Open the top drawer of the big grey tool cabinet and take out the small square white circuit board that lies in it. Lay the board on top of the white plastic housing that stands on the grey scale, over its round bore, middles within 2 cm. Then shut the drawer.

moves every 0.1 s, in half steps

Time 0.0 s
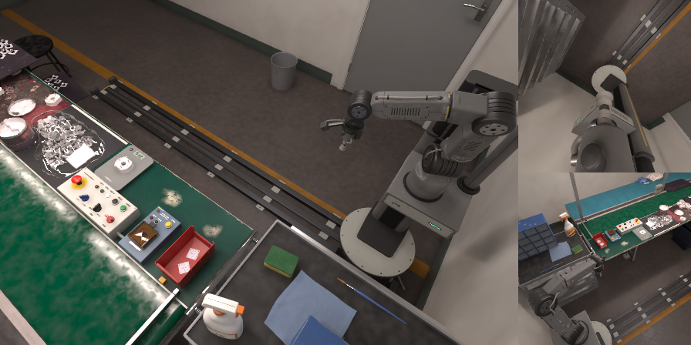C554 R580711434497600498475501597040e664646410

hold
B500498502
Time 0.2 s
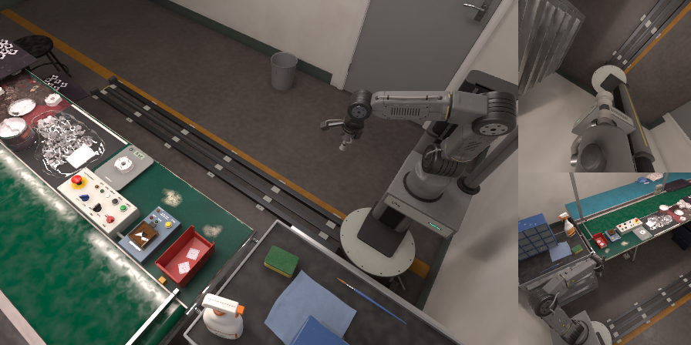C554 R580711434497600498475501597040e664646410

B500493507
B500487513
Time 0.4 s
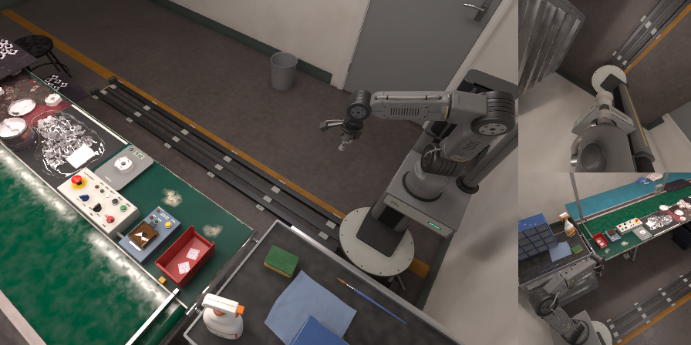C554 R579711434497600498474501596040e663646410

B500480519
B499473526
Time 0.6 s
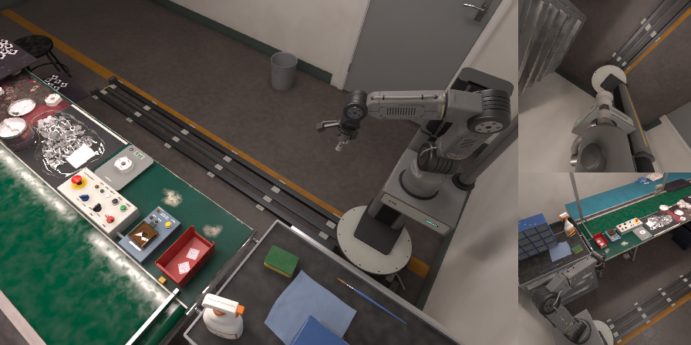C554 R576711433497600498471501596040e661646412

B499466532
B498460538
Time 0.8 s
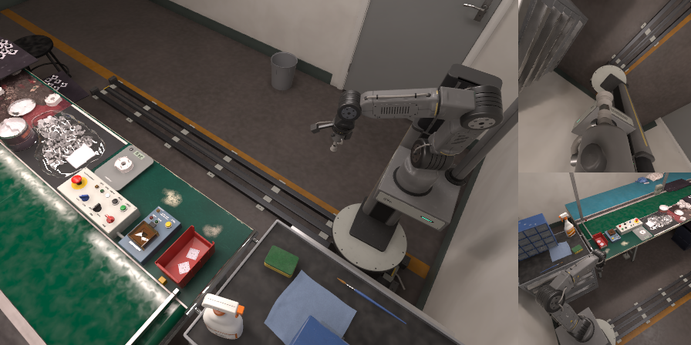C554 R570711432497600497466501594040e657646415

B496455543
B494449547
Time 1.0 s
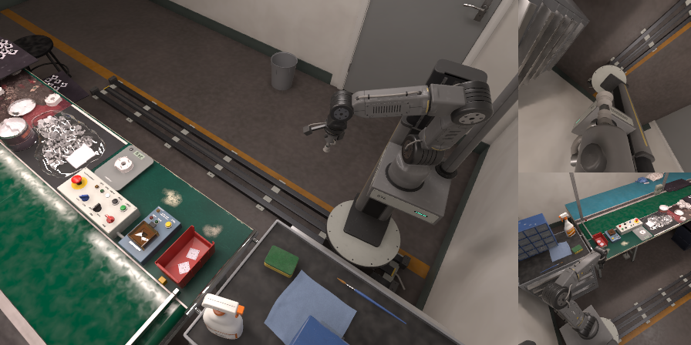C554 R564711432497600497459501591040e652646420

B491444551
B489441555
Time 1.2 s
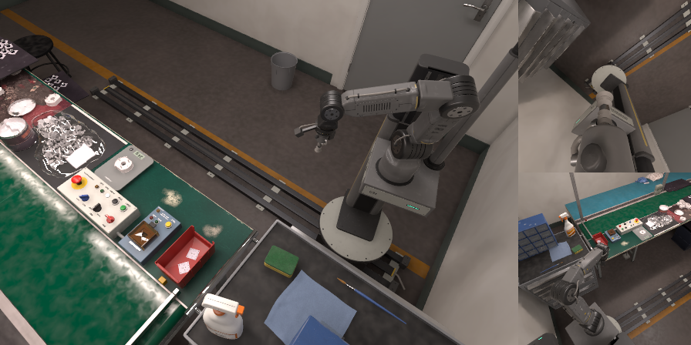C554 R556711431497600497452501588040e645646427

B486438558
B482436560
